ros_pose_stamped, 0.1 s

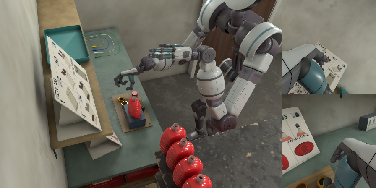R 715 -241 890, 50 37 -78, 61 -79 2, 29, tips 24 24 135, 24 92 135, 8 54 93. L 633 24 1384, 61 -78 -14, -76 -54 -35, 119, tips 21 14 152, 30 -130 154, 6 -130 154. Base. Camera 1239 911 2188, -34 -59 -73, -88 48 3
right_pose: {position: {x: 0.7153, y: -0.2411, z: 0.8896}, orientation: {x: -0.892, y: -0.308, z: -0.315, w: 0.100}}
right_gripper: {position: 0.0294}
right_thumb: {thumb_x: 0.0237, thumb_y: 0.0235, thumb_z: 0.1351}
right_index: {index_x: 0.0245, index_y: 0.0923, index_z: 0.1353}
right_middle: {middle_x: 0.0083, middle_y: 0.0544, middle_z: 0.0932}
left_pose: {position: {x: 0.6333, y: 0.0243, z: 1.3837}, orientation: {x: 0.611, y: -0.445, z: 0.631, w: 0.175}}
left_gripper: {position: 0.1190}
left_thumb: {thumb_x: 0.0214, thumb_y: 0.0135, thumb_z: 0.1519}
left_index: {index_x: 0.0299, index_y: -0.1296, index_z: 0.1536}
left_middle: {middle_x: 0.0058, middle_y: -0.1301, middle_z: 0.1545}
base: {forward: 0.0000, left: 0.0000, turn_left: 0.000}

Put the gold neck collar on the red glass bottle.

right_pose: {position: {x: 0.7351, y: -0.2216, z: 0.8556}, orientation: {x: -0.903, y: -0.319, z: -0.273, w: 0.092}}
right_gripper: {position: 0.0293}
right_thumb: {thumb_x: 0.0237, thumb_y: 0.0235, thumb_z: 0.1340}
right_index: {index_x: 0.0245, index_y: 0.0924, index_z: 0.1353}
right_middle: {middle_x: 0.0077, middle_y: 0.0544, middle_z: 0.0930}
left_pose: {position: {x: 0.6332, y: 0.0240, z: 1.3837}, orientation: {x: 0.611, y: -0.445, z: 0.631, w: 0.176}}
base: {forward: 0.0002, left: 0.0000, turn_left: 0.000}
